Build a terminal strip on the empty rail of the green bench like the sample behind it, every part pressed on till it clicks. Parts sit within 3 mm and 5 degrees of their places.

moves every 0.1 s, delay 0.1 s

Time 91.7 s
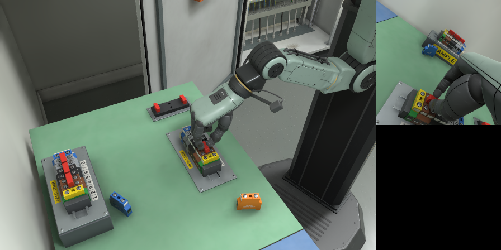C546 R512675405487599496405486471000t521544648i526568650m508554576r487551568e620654453

R500505500t504529488i502470486m500499500r499500500
R500510499t503530487i497472485m500500499r500500499
R501515501t507531486i504472486
R501519502t504526490i504477490
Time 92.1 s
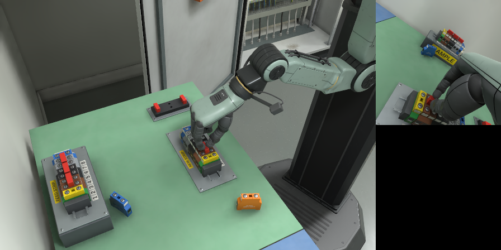C546 R512676405485599495405485471000t518545648i523566649m508554576r486551568e621654454

R501523502t504521492i503481492m500500501
R500524501t503516495i501485495r500500501
Rt503515495i500485494m500499503r500499502
R500517501
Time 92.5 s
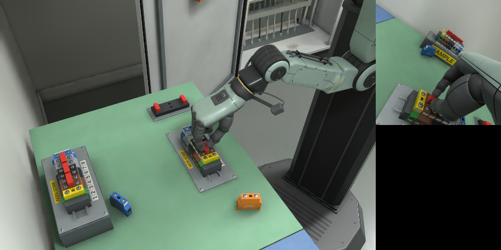C546 R512676405485599494406483471000t518545647i522568649m508554577r487551568e622654454

R500511502t504517495i503483494r500499502
R499505502t504518494i503482493m500500501
R500501502i503481493
R500501501t503517494i502482494
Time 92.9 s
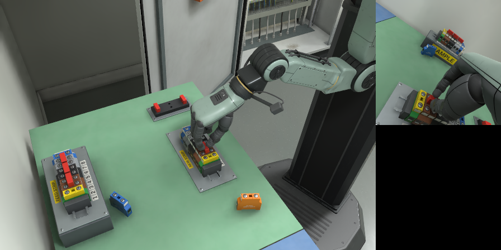C546 R512676405486599495405486471000t518545648i523568649m508553579r487550570e621654453

Rt502512496i501488496m500500501r500500501
Rt502508498i500493498m500500502r500500502
Rt502504499i500497499m500500503r500499503
Rt501504499
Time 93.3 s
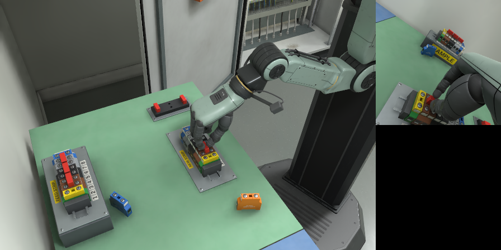C546 R512675405487599495405486471000t518544648i522567650m508553581r487550572e620654453

Rt500502500i500499500m500500499r500500499
Rt500501500i500499500
Rt500501499i500501500m500500498
Rt500501499
